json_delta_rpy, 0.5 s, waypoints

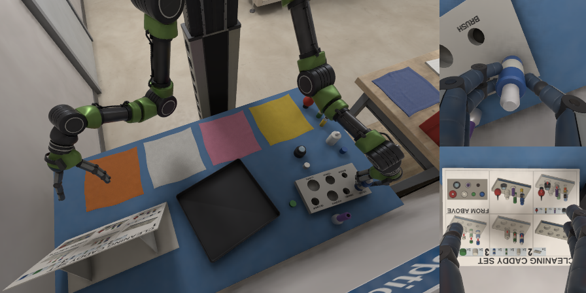R 389 -656 1057, 55 0 -83, -8 100 -5, 126, tips 0 -75 146, 12 74 147, -12 74 147. L 725 335 898, 0 -1 -100, 58 82 -1, 26, tips 0 22 145, 12 -21 147, -12 -21 147. Base. Camera 765 -294 1738, -44 15 -88, 37 93 -3

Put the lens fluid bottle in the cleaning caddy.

{"right": {"position": {"x": -0.1, "y": -0.2, "z": -0.1}}, "left": {"position": {"x": 0.2, "y": -0.2, "z": -1.5}, "grip": 0.08, "thumb": {"thumb_x": 0.0, "thumb_y": -2.0, "thumb_z": 0.0}, "index": {"index_x": 0.0, "index_y": 2.5, "index_z": -0.5}, "middle": {"middle_x": 0.0, "middle_y": 2.5, "middle_z": -0.5}}, "base": {"forward": 0.1, "left": 0.0, "turn_left": 0.0}}
